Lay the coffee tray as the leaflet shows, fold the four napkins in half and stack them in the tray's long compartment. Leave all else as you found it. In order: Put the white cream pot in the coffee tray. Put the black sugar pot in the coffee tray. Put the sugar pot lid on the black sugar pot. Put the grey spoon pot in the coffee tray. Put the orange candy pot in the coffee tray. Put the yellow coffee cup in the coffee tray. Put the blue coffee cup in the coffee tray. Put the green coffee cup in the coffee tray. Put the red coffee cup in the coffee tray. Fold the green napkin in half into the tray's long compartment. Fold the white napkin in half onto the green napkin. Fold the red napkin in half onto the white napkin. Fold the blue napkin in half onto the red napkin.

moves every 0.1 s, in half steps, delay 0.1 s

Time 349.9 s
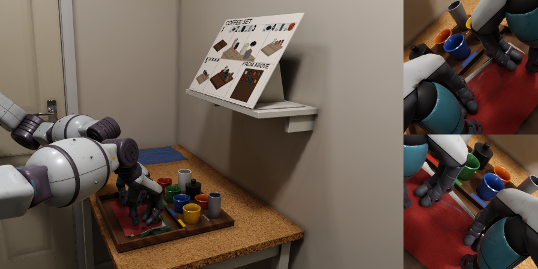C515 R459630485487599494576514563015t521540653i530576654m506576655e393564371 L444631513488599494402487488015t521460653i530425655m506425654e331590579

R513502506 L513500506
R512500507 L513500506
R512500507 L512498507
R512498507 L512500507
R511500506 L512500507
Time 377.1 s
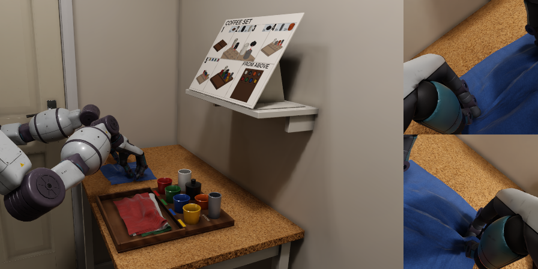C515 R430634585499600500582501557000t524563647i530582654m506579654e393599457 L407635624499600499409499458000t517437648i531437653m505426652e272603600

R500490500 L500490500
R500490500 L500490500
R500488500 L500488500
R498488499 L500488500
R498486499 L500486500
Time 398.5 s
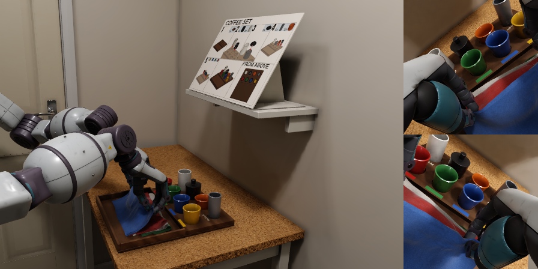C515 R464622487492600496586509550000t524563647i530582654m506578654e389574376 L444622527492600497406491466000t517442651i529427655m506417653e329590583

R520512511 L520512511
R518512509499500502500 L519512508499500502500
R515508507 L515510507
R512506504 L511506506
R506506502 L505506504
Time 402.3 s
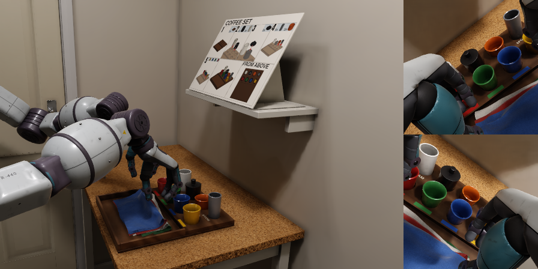C515 R470609490491599495586510550034t521531653i530585654m506585654e396571381 L450609531491599496406490466034t521469653i530415654m506415654e336584583

R491454492t500492500i500508500m500508500 L488456496t500508500i500492500m500492500
R494454485t500490500i500510500m500510500 L483456502t500511500i500490500m500490500
R499456476t500489500i500511500m500511500 L477456510501502498500t500512500i500489500m500489500e498488522
R509464463501502498500t500488500i500511500m500511500 L471466523t500512500i500489500m500489500e484492533
R516468451503502497500t501488500i500511500m500511500 L467472535503504497500t500511500i500489500m500489500
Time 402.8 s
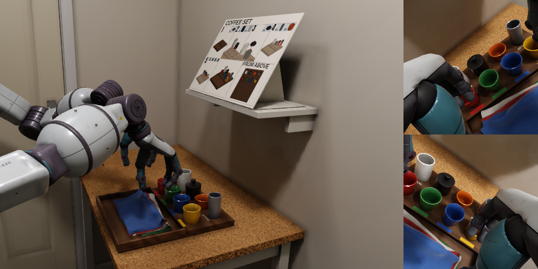C515 R469599487491600496586510550059t521519653i530598655m506598655e397567378 L446600531492600496406491467060t521482653i530402654m505402654e336583585

R521476445503502497500t501488500i500511500m500511500e488456452 L463480542501504496500t500511500i500490500m500489500
R525476440501504496500 L462480544501504496500t500507500i500493500
R525478440502504494500t500496500 L462480544501504496500
R524476442 L462482544503504497500
R524478442501502496500 L460484543503504497500
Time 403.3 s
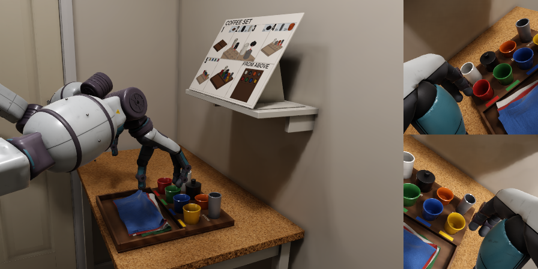C515 R475593472495600498588505548085t521505653i530610655m506611654e393555364 L436594543496600498405496470085t521494653i530390655m505389654e326583597

R524478445501502496500 L463484539503504497500
R522482451501502496500 L468484536503504497500e464494538
R520484457503502497500 L472486534503504497500
R516486464501502496500 L476488530
R512490469 L480492522500502500500
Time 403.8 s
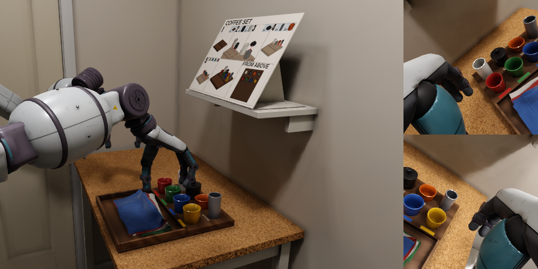C515 R480588460499600500589501546085t521505653i530611655m506611654e389547356 L429590552499600500404499473085t521494653i530390655m505389654e317582606

R509492476501502498500 L486494517
R508492483 L491494511501502498500
R503498493 L495498506
R503498497498500499500
hold
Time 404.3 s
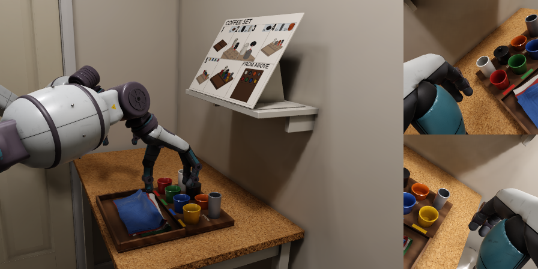C515 R482586456499600501589500546085t521505653i530611655m506611654e387545355 L426589555500600500403500474085t521494653i530390655m505389654e314582608

hold
hold
hold
hold
hold
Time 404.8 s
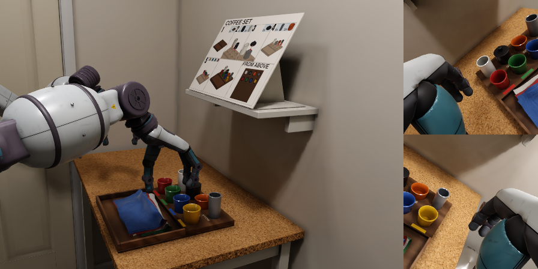C515 R482586456500600500589500546085t521505653i530611655m506611654e387545355 L426589555500600500403500474085t521494653i530390655m505389654e314582608

hold
hold
hold
hold
hold
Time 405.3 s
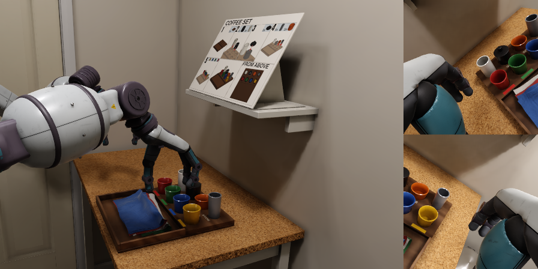C515 R482586456500600500589500546085t521505653i530611655m506611654e387545355 L426589555500600500403500474085t521494653i530390655m505389654e314582608

done
